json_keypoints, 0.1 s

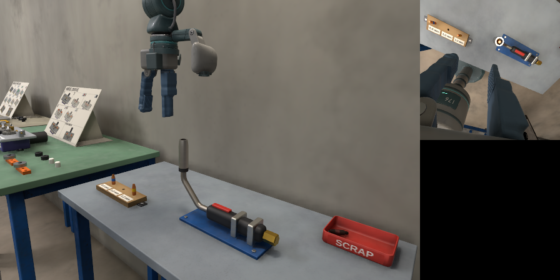R 523 -91 287, 1 -1 -100, 21 -98 1, 60. Camera 130 -625 369, 70 68 -22, 70 -71 2
{"arm": {"points": [522.3, -89.4, 407.1, 514.5, -51.7, 286.6, 531.4, -130.2, 287.7]}}

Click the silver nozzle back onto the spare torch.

{"arm": {"points": [524.6, -89.8, 405.7, 516.2, -52.2, 285.1, 533.1, -130.6, 286.2]}}
